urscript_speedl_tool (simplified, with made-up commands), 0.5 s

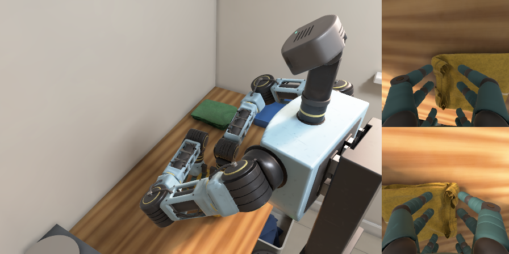R 72 917 696, -10 98 -15, -52 -18 -83, 45, tips 18 -31 131, 19 31 131, -19 31 131, -19 -31 131. L -28 917 756, -10 98 -15, 53 18 83, 45, tips 19 30 131, 19 -31 131, -19 -31 131, -19 31 131. Base. Camera 987, -3 63 77, 100 4 0

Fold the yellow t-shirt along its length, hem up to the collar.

right: speedl(in_tool([0.002, 0.029, 0.030, 0.19, 0.00, 0.00]), a=5)
right: rq_move(152)
right: set_thumb([0.000, 0.000, 0.000])
right: set_index([0.000, 0.000, 0.000])
right: set_middle([0.000, 0.000, 0.000])
right: set_ring([0.000, 0.000, 0.000])
left: speedl(in_tool([-0.005, -0.028, 0.030, -0.17, -0.01, 0.00]), a=5)
left: rq_move(154)
left: set_thumb([0.000, 0.000, 0.000])
left: set_index([0.000, 0.000, 0.000])
left: set_middle([0.000, 0.000, 0.000])
left: set_ring([0.000, 0.000, 0.000])
set_base([0.000, 0.000, 0.000])
